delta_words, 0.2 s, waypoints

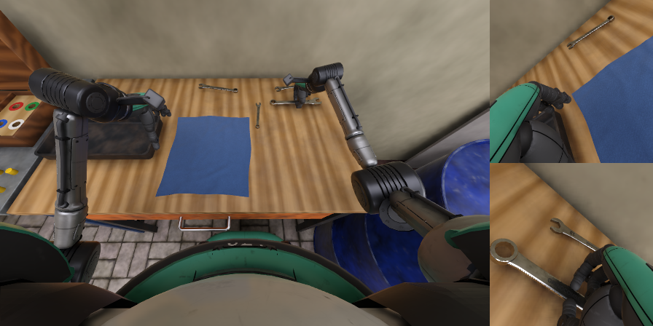R 214 479 545, 1 100 1, -4 -1 100, 5, tips 18 33 106, 18 60 108, 6 44 63, -10 42 57, -22 41 52. L -233 354 304, 0 100 0, 0 0 -100, 96, tips 15 12 123, 21 -106 124, 4 -106 125, -13 -107 122, -28 -104 102. Base. Head 0 54. Camera 1283, 0 88 48, 100 0 0

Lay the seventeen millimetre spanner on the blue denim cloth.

R up 12 tipaway 0 close 5t500502499i501495498m500500502r500500501l501499501 L down 1 B501500500
